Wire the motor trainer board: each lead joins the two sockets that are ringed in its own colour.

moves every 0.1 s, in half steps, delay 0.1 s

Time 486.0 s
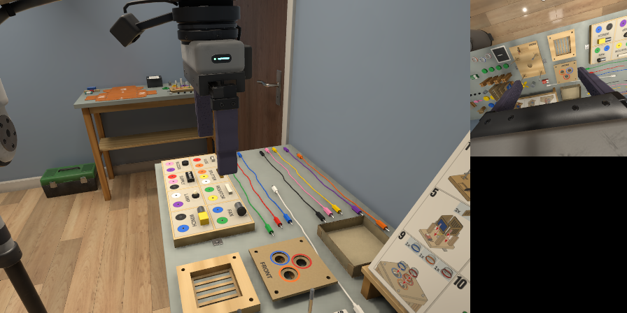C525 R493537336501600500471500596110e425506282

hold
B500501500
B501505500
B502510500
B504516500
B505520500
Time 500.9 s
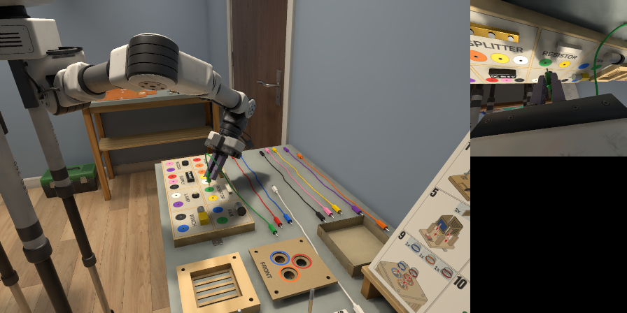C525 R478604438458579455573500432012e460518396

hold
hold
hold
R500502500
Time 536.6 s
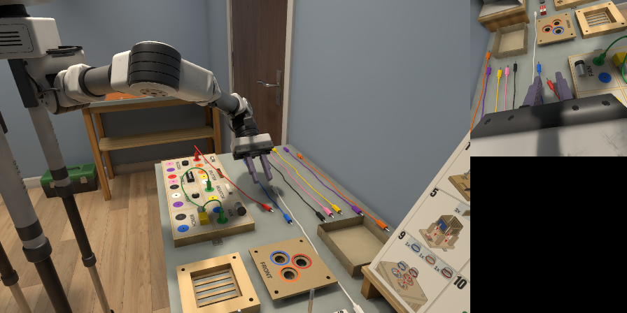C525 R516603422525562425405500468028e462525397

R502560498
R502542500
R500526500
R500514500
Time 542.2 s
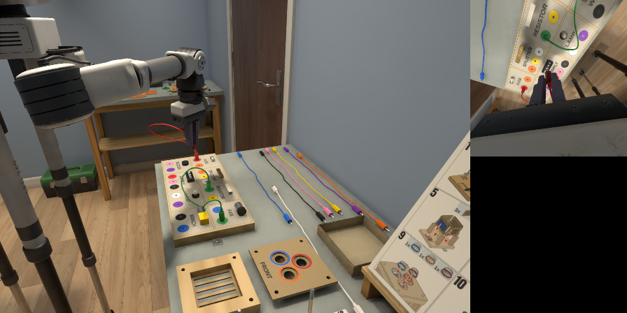C525 R462584450488599508447500415012e430528364

R441542531515476529500
R447542528515476529500
R455542524513478531500
R463544520511478532500
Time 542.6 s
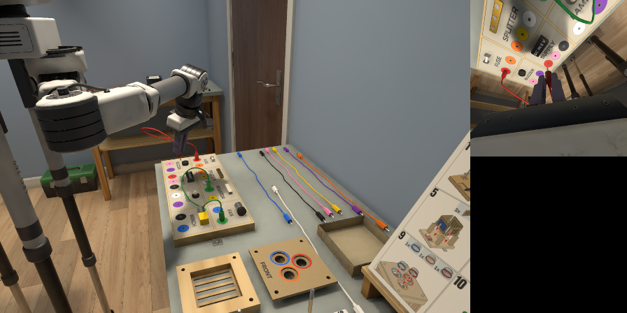C525 R451593456465593515462500407012e434539365

R471544515509478530500
R478536511507480526500e525550521
R486530507507486520500
R492526504505492514500
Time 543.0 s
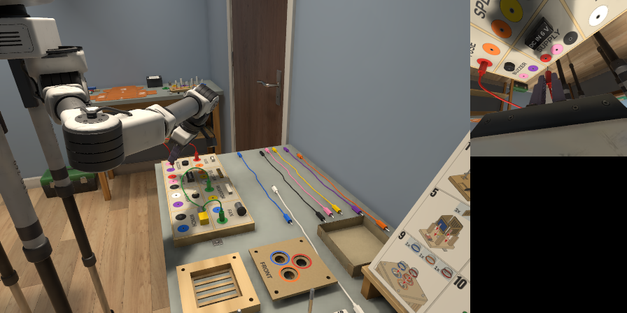C525 R446600458446583514475500403012e438549369

R496524502500496506500
R498516502500498502500
R500508500
hold
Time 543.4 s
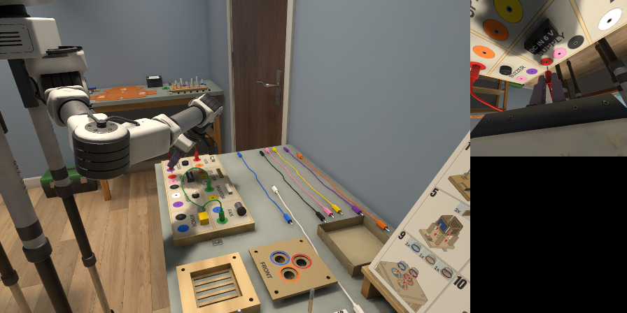C525 R446604459443581514477500403012e439552370

hold
R500500500
R498504500
R498508500
R496510500
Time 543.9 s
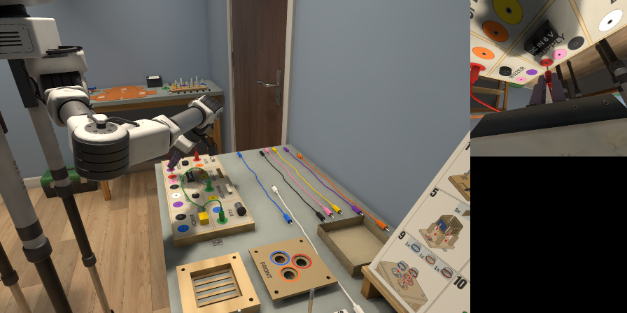C525 R445605458444581514477500403012e439552370

R498512500
R498512500
R500512500
R500512500
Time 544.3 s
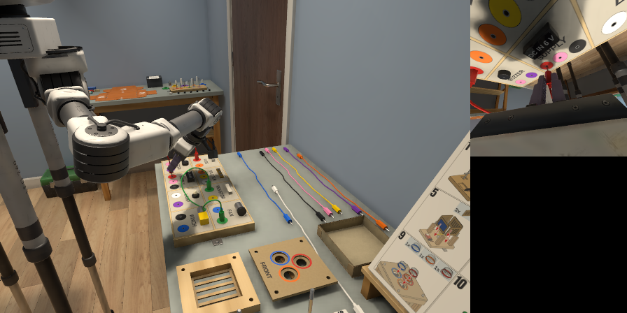C525 R445607458444581514477500403012e439553370

R500512500
R500512500
R500514500
R498514500
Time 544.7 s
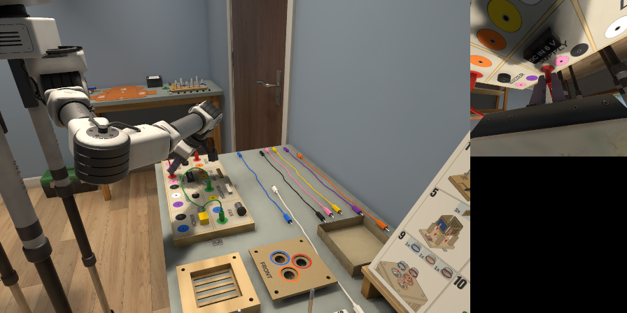C525 R445609458443581514477500403012e439554370

R498518500
R498520500
R498522500
R498520500
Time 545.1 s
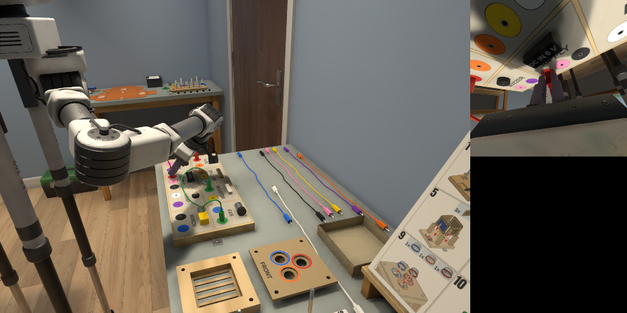C525 R445611458443581514477501403011e439555370

R500500500500500500500
R500500500498500498500
hold
hold
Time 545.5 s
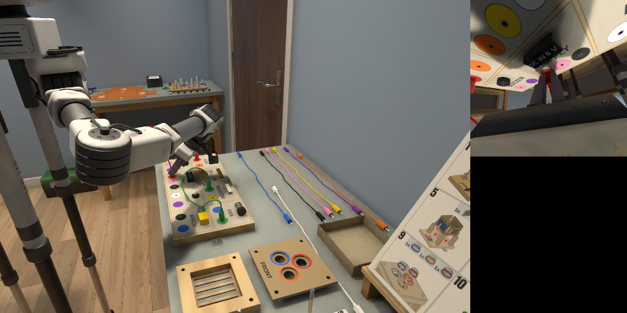C525 R445611458443581514477500403011e439555370

hold
hold
R498502500
R498504500500500498500
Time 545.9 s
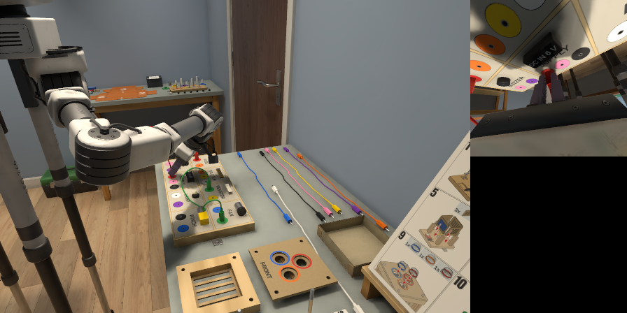C525 R445611458443581514477500403011e439554370

hold
hold
hold
R500500500500500500500
hold
hold
hold
R500500500500500500512
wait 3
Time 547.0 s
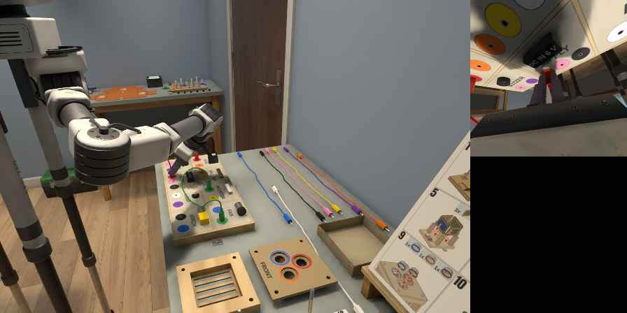C525 R445611458444581514477500403011e439554370

hold
hold
hold
R504482500
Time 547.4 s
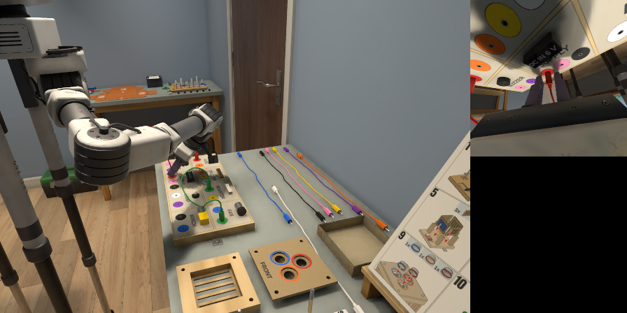C525 R445611458444581514477500403023e439554370

R510460498498498498500
R514444499498490494500
R518436503497480486500
R520440507497474482500
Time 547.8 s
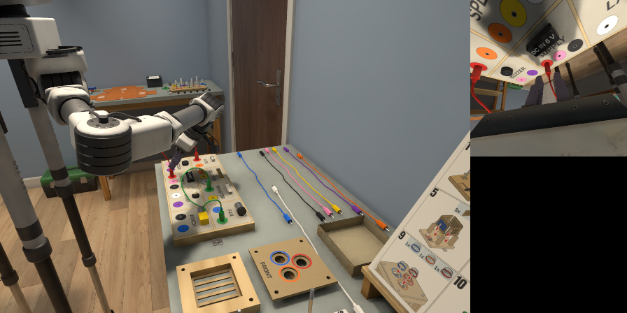C525 R448600459447584509483500401023e442547371

R520448507497470478500
R521456511499470478500
R523460513501468478500e525474521
R525466515503468478500
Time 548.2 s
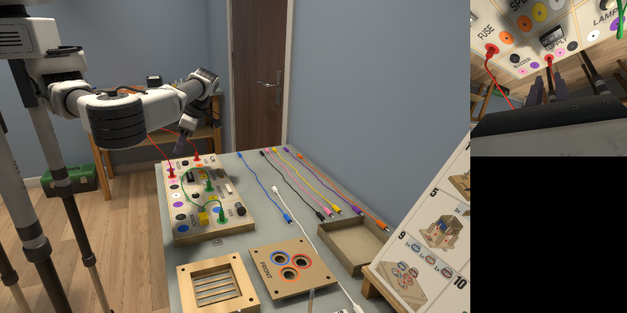C525 R452590461460592498505500400023e448539376

R527470517503468478500
R527474521503470478500
R529476523505470478500e517466521
R531482525507468480500e511450518
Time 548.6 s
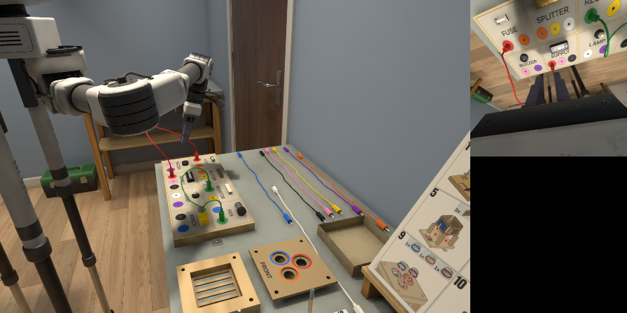C525 R458585465477597493528500404023e452533381

R533486527509468480500e509458518
R533490531509470480500e511480516
R536494532511470479500e511500512
R538498532511468479500e510508510
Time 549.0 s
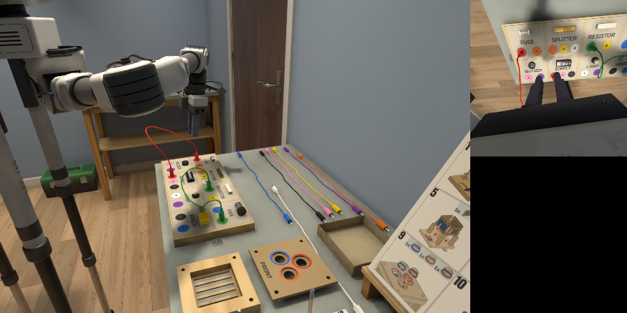C525 R465582471492600496549500413023e454528384

R538502534513468481500e511516512
R538506536513470481500
R538510536515470483500
R538512536515468483500
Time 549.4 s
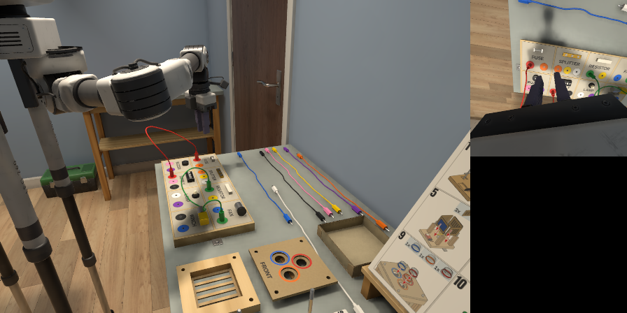C525 R473583478506600505567500426023e456531386

R540516536517468483500
R540518538517470485500
R538522538519470487500
R536524538519468487500
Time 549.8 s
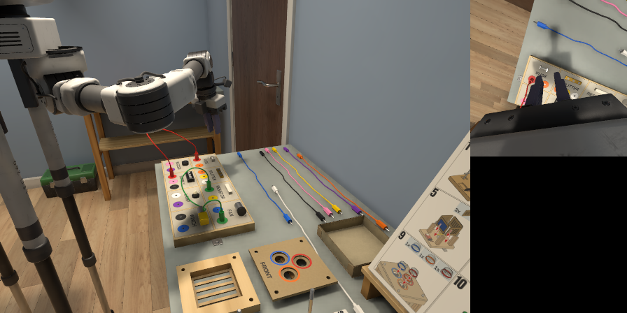C525 R481587486513597519582500443023e457538386

R536524536519468487500
R536526534522468489500
R534528532522470491500
R534530532522470493500
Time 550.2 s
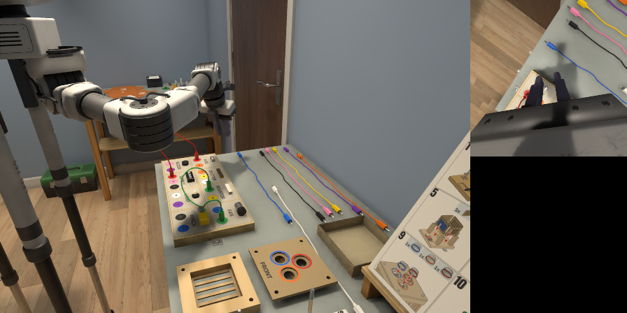C525 R488592493515592537593500463023e456548385

R532530533522468493500
R527532529522468495500
R525530527524468495500
R523530525524468497500
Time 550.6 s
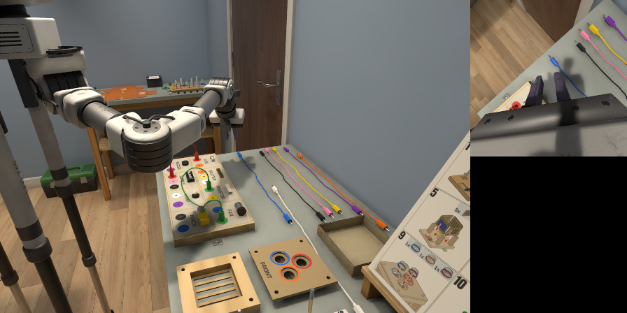C525 R495598499508584553599500485023e454560386

R521532523524468499500e489564515
R519532521522468499500e491562520
R517530517522468501500
R513528513522468503500
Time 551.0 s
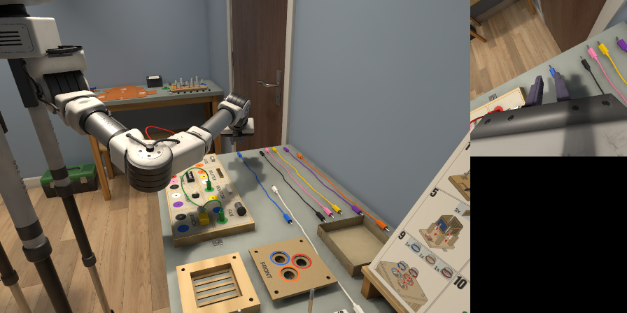C525 R499605503495574567600500508023e452572390

R511528512522470503500
R506526508520472503500
R504520506516476503500
R502518504512484503500
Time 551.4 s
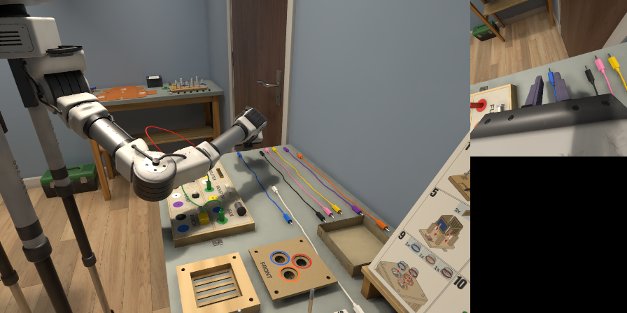C525 R501610505479564574596500527023e452580396

R502520502506492502500
R500518502502496500500
R500510502
R500504500
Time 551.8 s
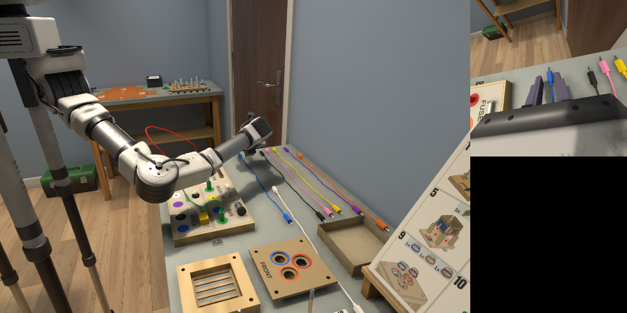C525 R501613506475562575595500531023e452583398

hold
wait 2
R500502502500502500500
R500504506500504500500
R498506508500506500500
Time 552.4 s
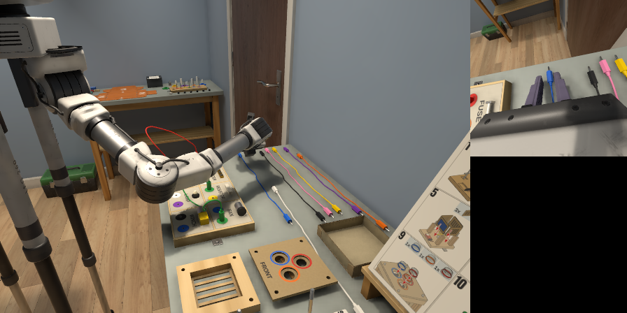C525 R501614506477562575595500530023e452583398

R498506510500508500500
R498506510500508500500
R500508508
R498510506
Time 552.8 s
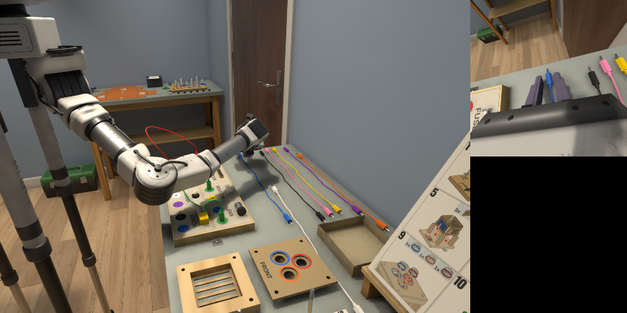C525 R501615508480562576597500525023e451584398

R498512506
R498510506
R498510504
R500512502
